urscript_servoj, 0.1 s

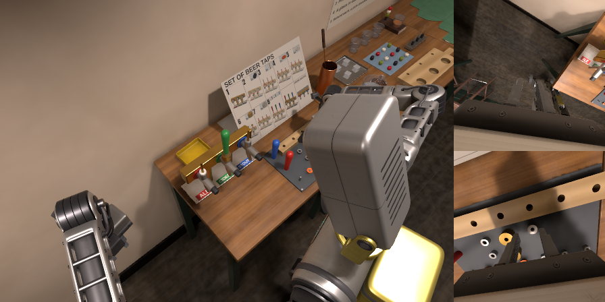R joints 79 98 -103 104 -94 66 -157, 294 -507 41, 0 0 -100, -28 -96 0, 40. L joints 135 49 -121 84 -63 99 -151, 460 315 353, 0 0 -100, 0 -100 0, 26. Torso joints 472. Base. Camera 119 333 1052, 35 -45 -82, -81 -59 -3
servoj([1.3841, 1.7027, -1.8047, 1.8111, -1.6489, 1.1534, -2.7320]) # right
rq_move(163) # right
servoj([2.3639, 0.8583, -2.1068, 1.4618, -1.0957, 1.7248, -2.6382]) # left
rq_move(194) # left
set_torso([0.472])
set_base([0.000, 0.000, 0.0000])

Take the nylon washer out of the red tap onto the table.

servoj([1.4421, 1.7089, -1.7183, 1.9227, -1.6492, 1.3029, -2.6388]) # right
servoj([2.3677, 0.8526, -2.1042, 1.4512, -1.0918, 1.7336, -2.6417]) # left
set_torso([0.468])
set_base([0.000, 0.000, 0.0004])
